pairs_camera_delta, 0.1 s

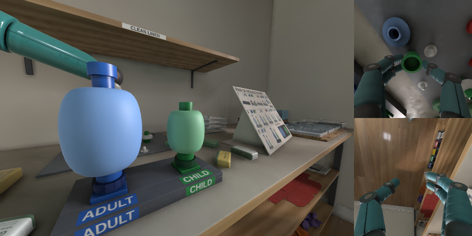R 413 40 153, 0 99 11, -67 -8 74, 56, tips 0 -37 146, 12 36 147, -12 36 147. L -216 96 414, 0 99 11, 2 -11 99, 35, tips 0 25 145, 12 -27 146, -12 -26 146. Base. Camera 183, 0 -99 -11

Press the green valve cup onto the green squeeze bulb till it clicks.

R: position x=+0 y=+0 z=+0 grip=+1 thumb thumb_x=+0 thumb_y=+0 thumb_z=+0 index index_x=+0 index_y=+0 index_z=+0 middle middle_x=+0 middle_y=+0 middle_z=+0 | L: position x=+0 y=+0 z=+0 grip=-16 thumb thumb_x=+0 thumb_y=-30 thumb_z=-13 index index_x=+0 index_y=+26 index_z=-9 middle middle_x=+0 middle_y=+25 middle_z=-8 | base forward=+0 left=+0 turn_left=+0.0
